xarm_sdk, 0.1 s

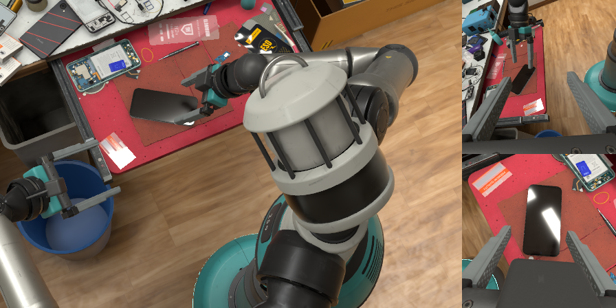R 331 -274 75, 56 12 -82, 20 -98 -1, 80. L 389 -18 273, -46 -71 -54, -71 66 -26, 80. Camera 125 295 1439, 5 -34 -94, -94 -34 7
right.set_servo_cartesian([331.2, -274.0, 74.7, -179.3, -34.7, 11.2])
right.set_gripper_position(850)
left.set_servo_cartesian([388.8, -17.9, 272.5, -153.9, -53.2, -154.2])
left.set_gripper_position(850)

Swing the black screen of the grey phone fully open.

right.set_servo_cartesian([331.1, -274.0, 74.7, -179.2, -34.5, 11.0])
left.set_servo_cartesian([390.9, -17.4, 271.1, -152.8, -55.6, -153.1])
